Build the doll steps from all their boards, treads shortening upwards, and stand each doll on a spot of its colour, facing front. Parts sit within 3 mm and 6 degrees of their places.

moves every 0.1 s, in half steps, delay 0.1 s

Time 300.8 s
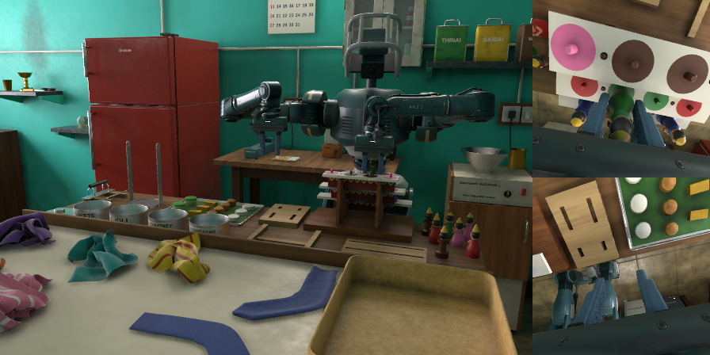C513 R505569640500600499406500534042e467535702 L584580592501600501406501533034e659523589

L500510498
L500512500
L500512500
L500512500
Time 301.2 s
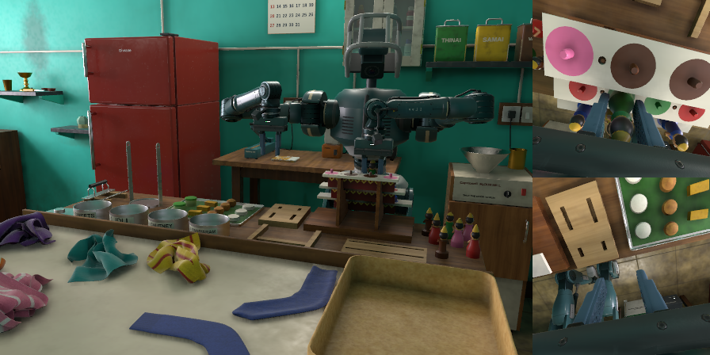C513 R505569640500600499406500535042e467535702 L584582591502600502406501533034e658524589

L500510500
L500510500
L500508500
hold
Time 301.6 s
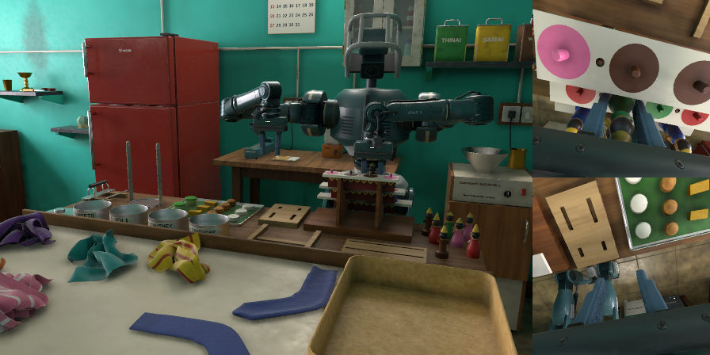C513 R505569640500600499406500534042e467535702 L584584591502600502406501533034e658526589

L500500500
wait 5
L500500500500500500510
L500500500500500500508
hold
hold
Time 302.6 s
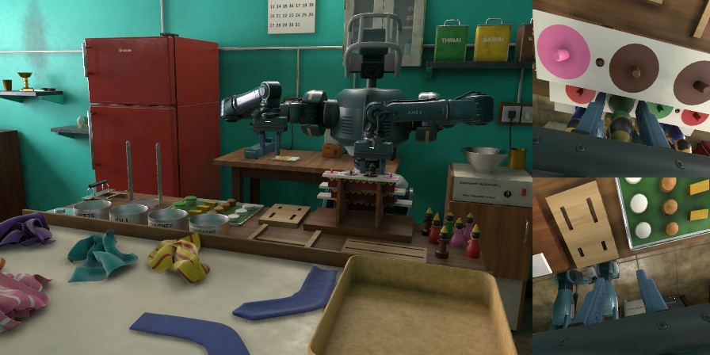C513 R505569640500600499406500535042e467535702 L584584591502600502406501533042e658526589

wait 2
L500484500
L500462500500500500503
L500436500
L504418499
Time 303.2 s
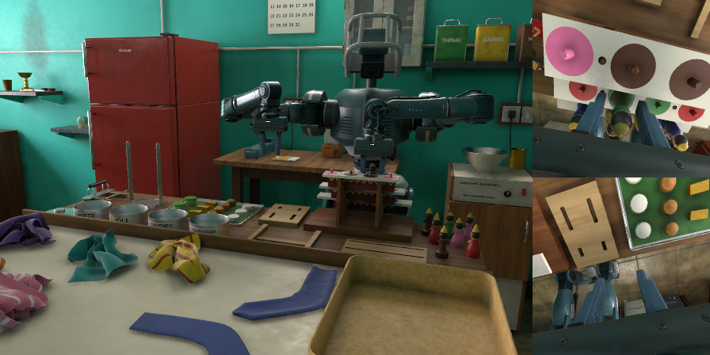C513 R505569640500600499406500535042e467535702 L584580591502600501406501533044e658524589

L510414492500498500500
L519426484500496500500
L536456468500494500500e533480509
L553490451500492500500
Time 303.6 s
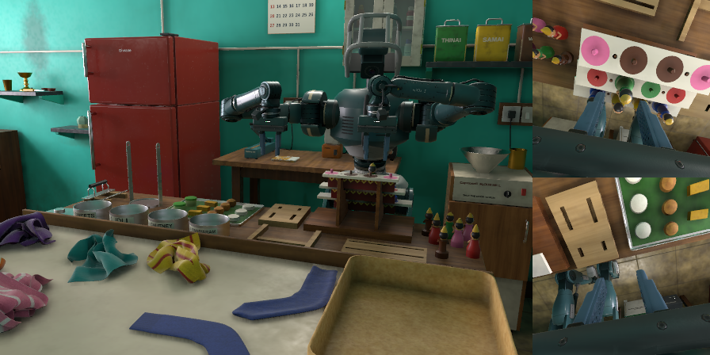C513 R505569640500600499406500535042e467535702 L586563589501600501405501532045e660517591

L564516439500488500500
L573532431500486498500
L573540433500486498500
L573544433500486500500
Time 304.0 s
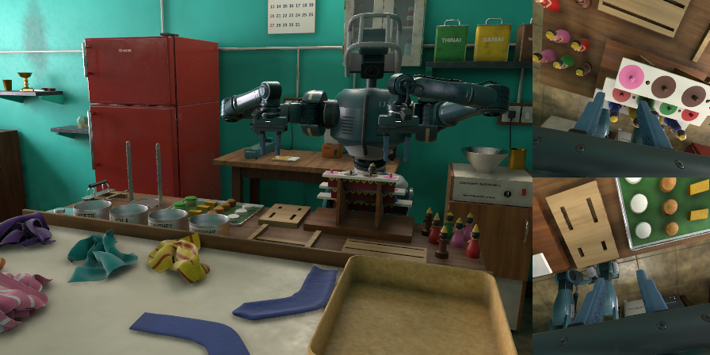C513 R505569640500600499406500534042e467535702 L600564577501600502403501524045e672519592

L569548433498488500500e550526512
L569552433498488500500e541522511
L570552435498488498500e535520511
L568552436500488498500
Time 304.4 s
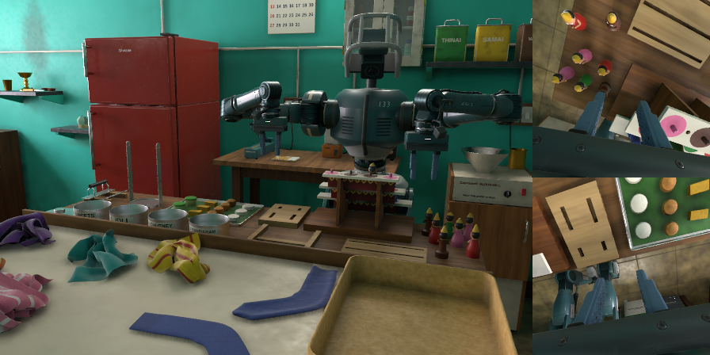C513 R505569640500600499406500535042e467535702 L616575562501600501401501514045e682525595

L568554436500488500500
L568554438498488500500
L565552441498488500500
L559548444498488500500
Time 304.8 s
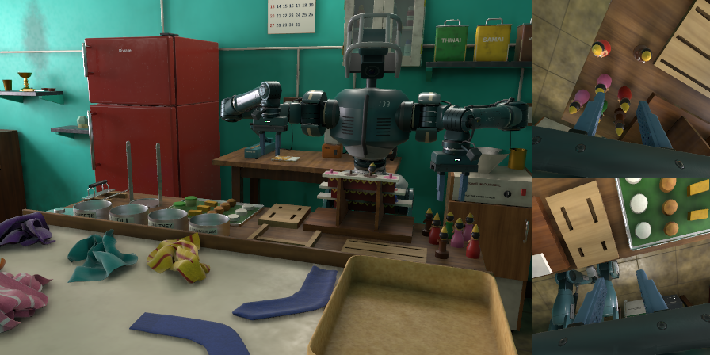C513 R505569640500600499406500535042e467535702 L631587548501600501400501505045e688531596

L544536458498492500500
L527524474500496500500
L513510487500498498500
hold
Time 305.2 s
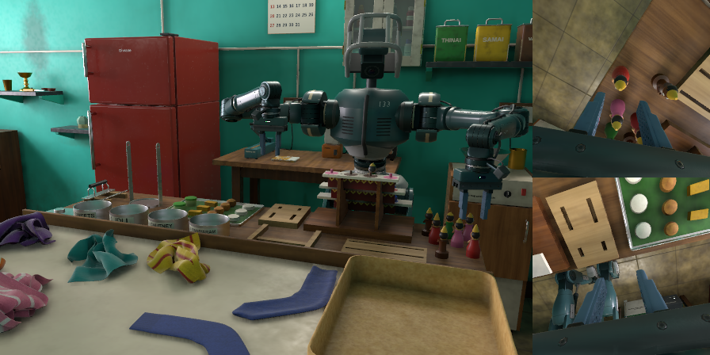C513 R505569640500600499406500535042e467535702 L641595539501600501400501499045e689535596

hold
hold
hold
L498516492
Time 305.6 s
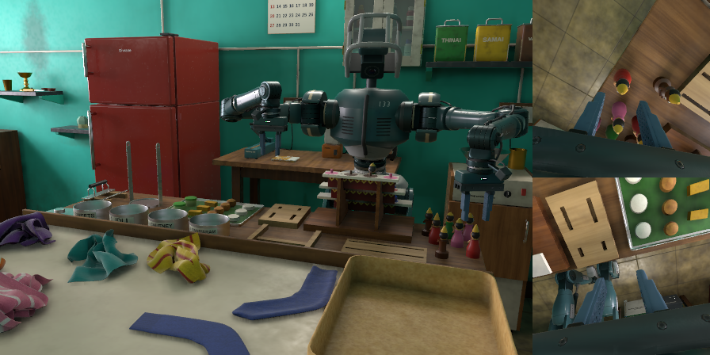C513 R505569640500600499406500535042e467535702 L642595539502600501400502498045e688535596

L499534486500502500500
L500556490e489516496
L501570496500502500500e491520496
L500570498
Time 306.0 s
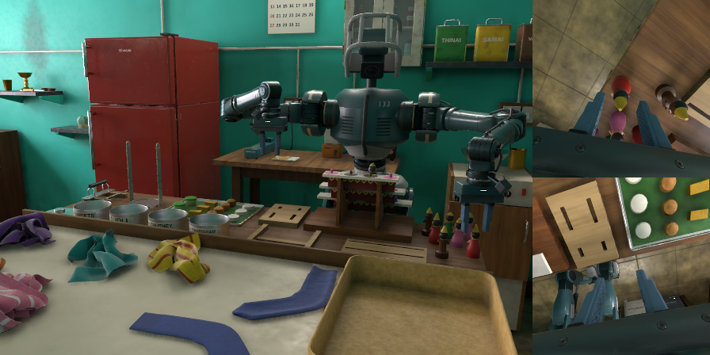C513 R505569640500600499406500534042e467535702 L641604537502600501400502499045e686538595

L500560498
L500540498
L500526500
L500514500
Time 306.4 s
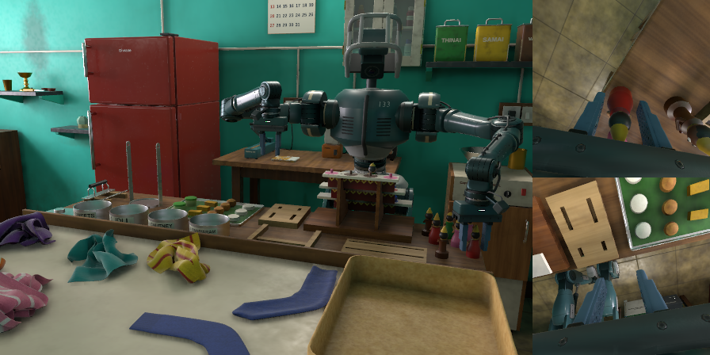C513 R505569640500600499406500535042e467535701 L641616536502600501400502500045e684543594

L500504500
hold
hold
L500500500500500500460
L500500500500500500460
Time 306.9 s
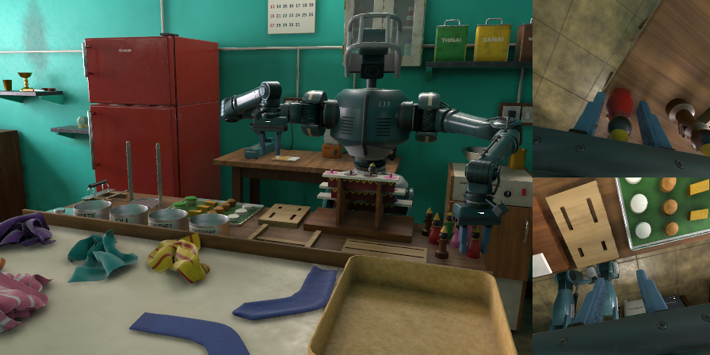C513 R505569640500600499406500535042e467535701 L641617536502600501400502500045e684544594

L500500500500500500460
hold
hold
hold
L500488500
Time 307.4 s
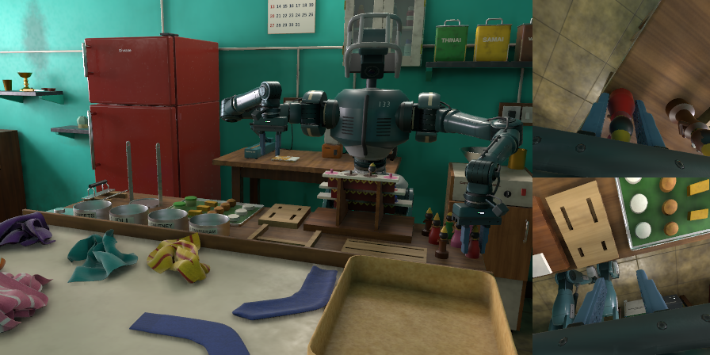C513 R505569640500600499406500534042e467535701 L641617536502600501400502500034e684544594

L500476502
L498458511
L496444519500502500500
L496428529500504500500
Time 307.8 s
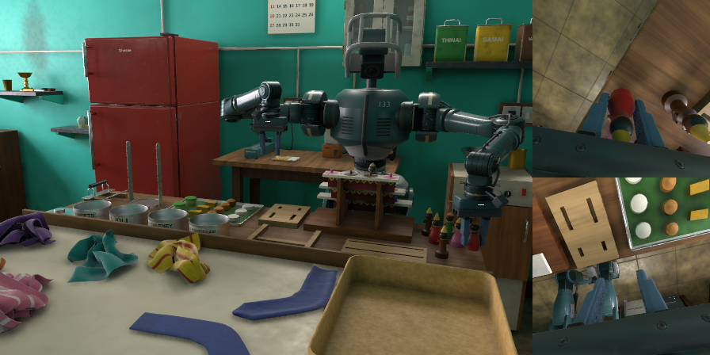C513 R505569640500600499406500534042e467535701 L641611538502600501400502500034e686542595

L494420538500506500500e531462518
L489420552500508500500e528462516
L483426563502508500500e526470517
L476440575502510500500
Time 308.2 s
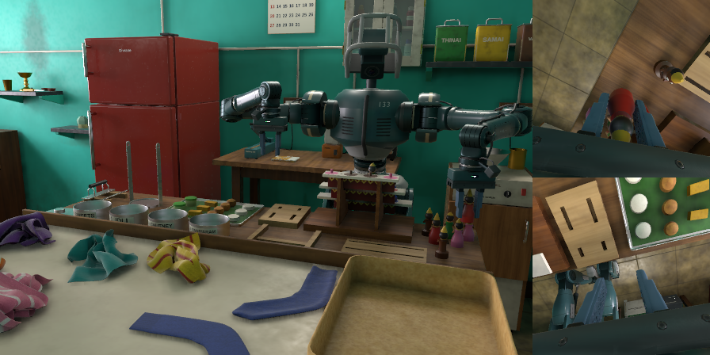C513 R505568640500600499406500535042e467535701 L639593548502600500400502505034e692534599

L465458583502512500500
L453466586502514500500
L444472582502514500500
L435474576502514502500
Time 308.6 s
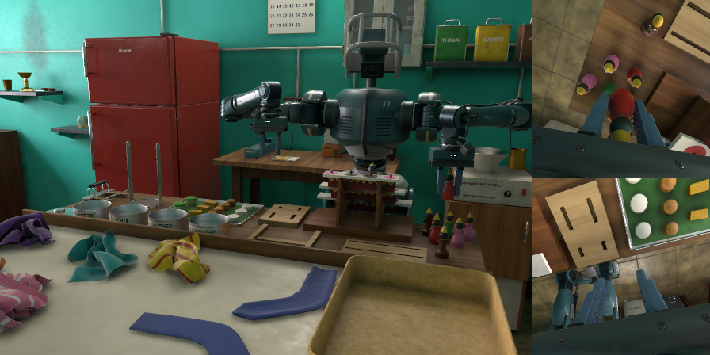C513 R505569640500600499406500534042e467535702 L630584565502600500401502515034e696531601

L429476569500514502500e463480482
L422478562500514500500e452478476
L416480555502514500500e436480471
L415492543502514500500e428486471
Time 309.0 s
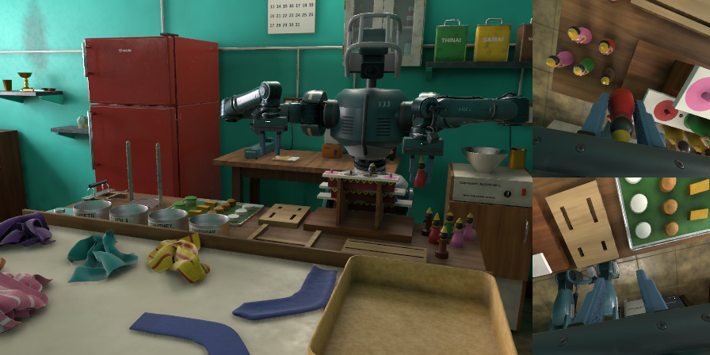C513 R505569640500600499406500535042e467535701 L614579580502600500403502525034e689527597

L421504532500512502500e431490476
L437510522500508502500e443498482
L460510513500504500500
L483508506
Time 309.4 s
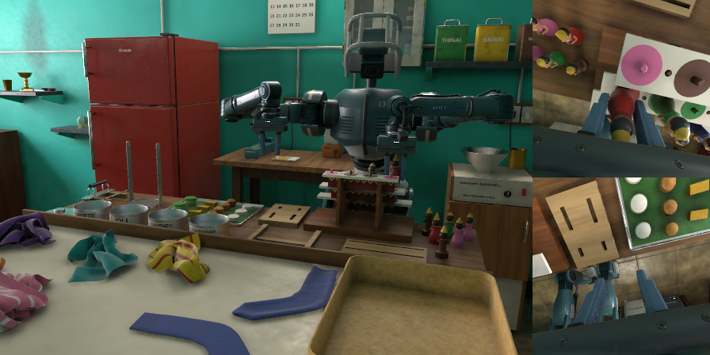C513 R505569640500600499406500535042e467535701 L599579586502600501405502532034e674525592

L496504501500502502500
L500500500
L500498500500500500500
L500500500
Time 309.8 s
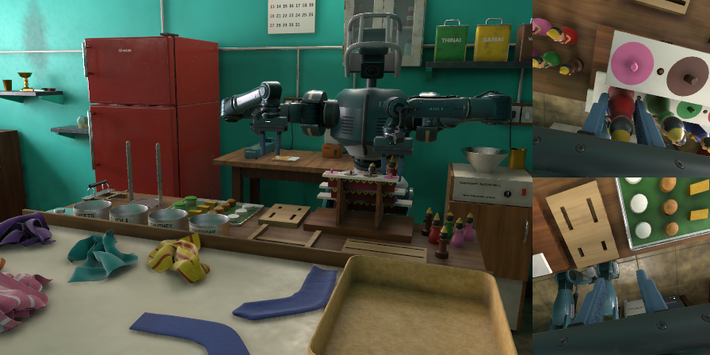C513 R505569640500600499406500534042e467535702 L597580587501600501406501533034e672525591

hold
L502504498
L500508498498502500500
L500510500
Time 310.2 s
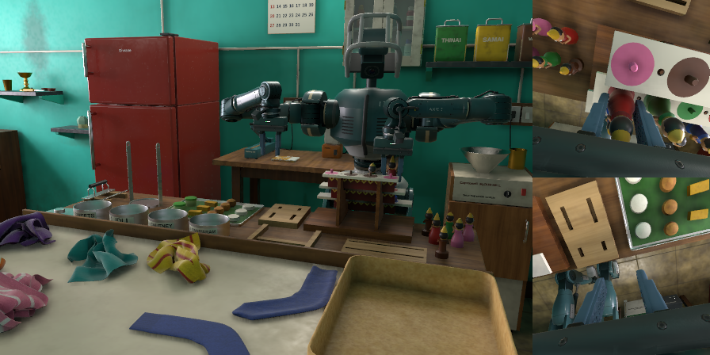C513 R505569640500600499406500534042e467535702 L598581587502600500406501533034e672525591

L500512502500500500500
L500512500
L500510500
L500510500
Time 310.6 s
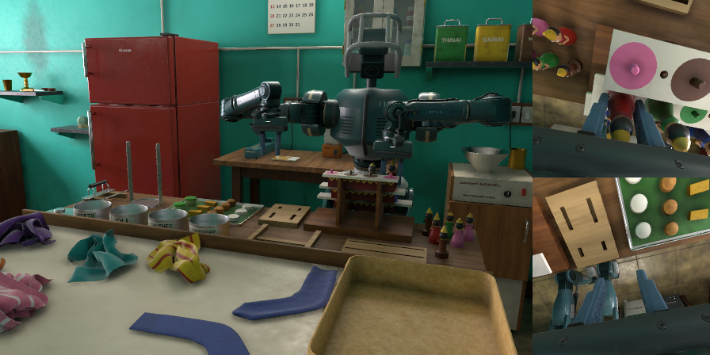C513 R505569640500600499406500535042e467535702 L598583587502600500406501534034e672527591

L500508500
hold
hold
L500502500500500500510
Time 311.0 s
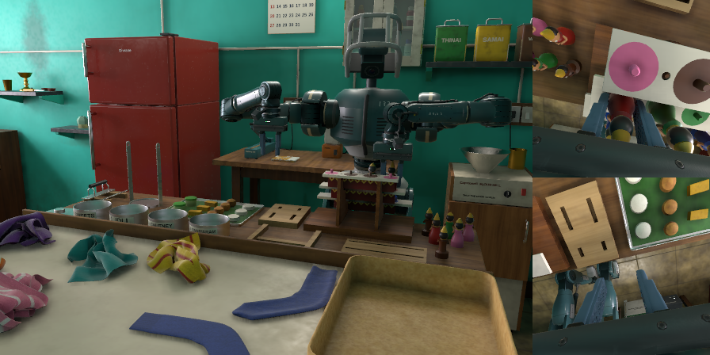C513 R505569640500600499406500535042e467535702 L598584587501600500406501534034e672527591

L500502500500500500508
hold
hold
hold
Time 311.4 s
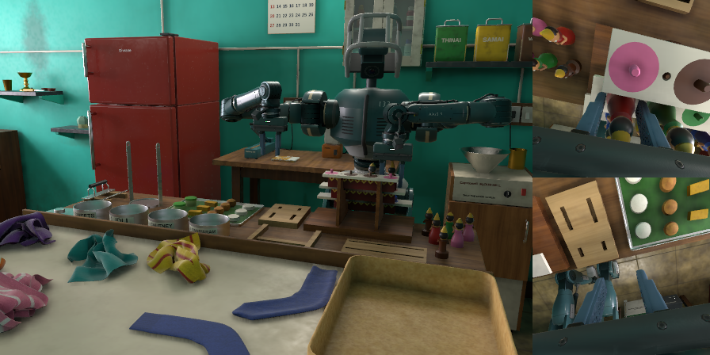C513 R505569640500600499406500535042e467535702 L598584587501600500406501534042e672527591

hold
L500484500
L500464500
L502436500
L504418499
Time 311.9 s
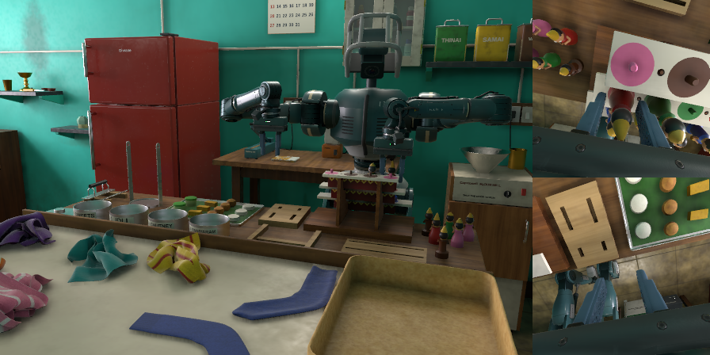C513 R505569640500600499406500535042e467535702 L598579587501600500406501534042e672526591

L510408498500496500500e505456511
L518416496500490500500e511458514
L537444490500482500500
L556480484500476500500
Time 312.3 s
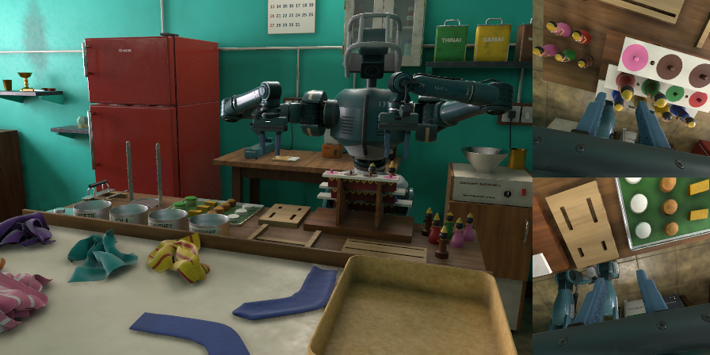C513 R505569640500600499406500535042e467535702 L601560586501600500404501529042e673517593

L569520479500470500500
L575550477500466500500
L571570478500468500500
L567580481500470500500
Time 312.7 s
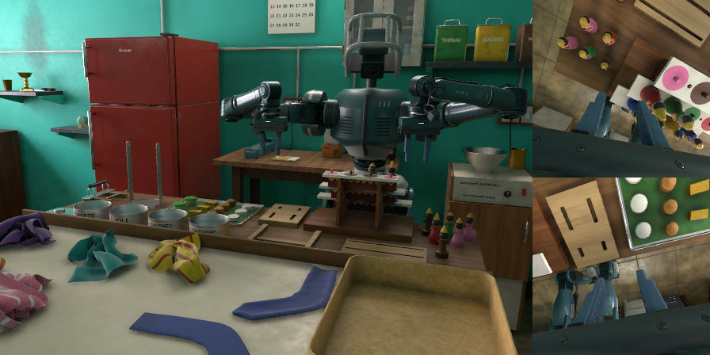C513 R505569640500600499406500534042e467535702 L616566581501600500400501506042e686521597

L564582482500472500500e551534526
L561580480500474500500e549530528
L557576481500474500500
L552570484500476500500
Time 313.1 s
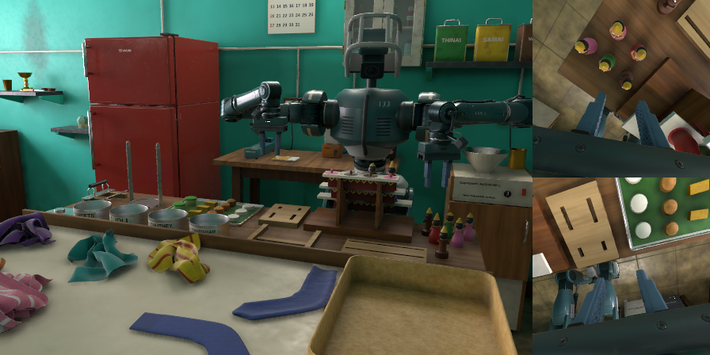C513 R505569640500600499406500535042e467535702 L630584577501600501401501484042e699529603

L541554489500482500500
L527534492498488500500
L513518495
hold
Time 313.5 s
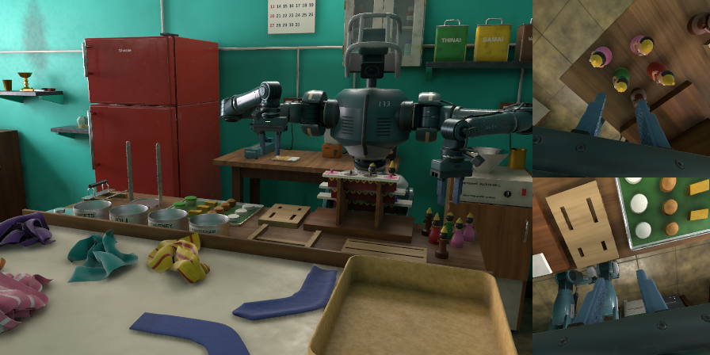C513 R505569640500600499406500535042e467535702 L638595575501600500404501472042e705534608

L500500500
hold
L502502498
L502514491
L503532487
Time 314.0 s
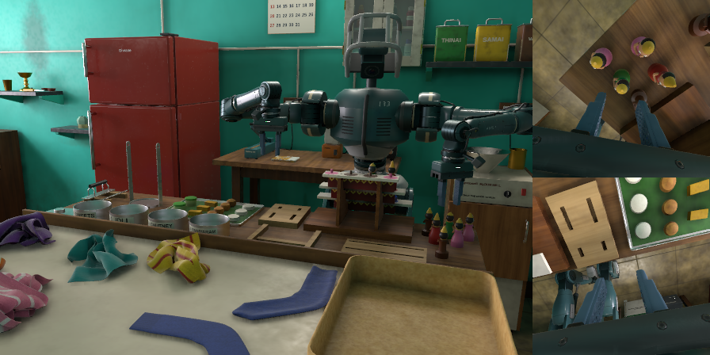C513 R505569640500600499406500535042e467535702 L638596575501600500404501472042e705535608

L504554489
L503570495
L500570500500498500500
L498560500e490514492
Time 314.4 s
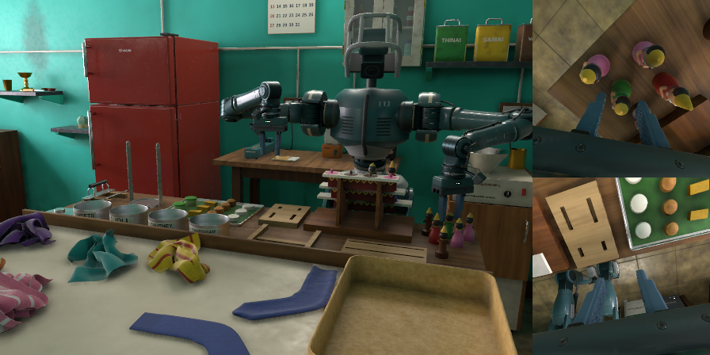C513 R505569640500600499406500534042e467535702 L639609573501600500404501472042e704538607

L500542498500500500500e490506492
L500528500
L500514500
hold
